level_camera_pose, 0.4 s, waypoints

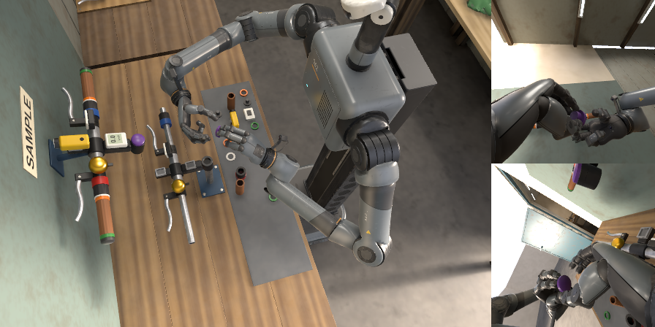R -80 1010 573, 90 -8 -43, -40 24 -89, 48, tips 17 14 124, 26 79 125, 6 79 125, -13 40 67. L -32 1004 550, -90 16 41, 24 96 15, 17, tips 17 -30 123, 25 -62 124, 6 -66 125, -14 -43 57. Base. Camera 2210, 3 91 41, 100 -3 0
R480752393590492457460524411048t500500500i500500500m500500500r500500500 L492751387410516541524596515017t500500500i500500500m500500500r500500500 B500500500

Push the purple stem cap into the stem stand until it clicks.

R486751390590496456458524412048t500499500 L492751387410516541524596515003t504477492i499512496m500515493
